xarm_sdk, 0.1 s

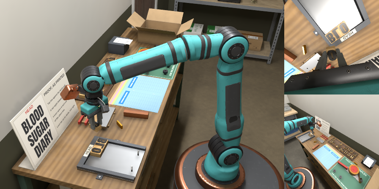R 694 43 102, 0 -1 -100, 73 68 -1, 29. Camera 662 1046 942, -13 -81 -57, -99 14 2
arm.set_servo_cartesian([693.8, 43.1, 102.1, -179.4, 0.2, 132.7])
arm.set_gripper_position(224)

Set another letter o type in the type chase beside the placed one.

arm.set_servo_cartesian([703.4, 121.3, 95.2, -180.1, 0.0, 146.9])
arm.set_gripper_position(140)
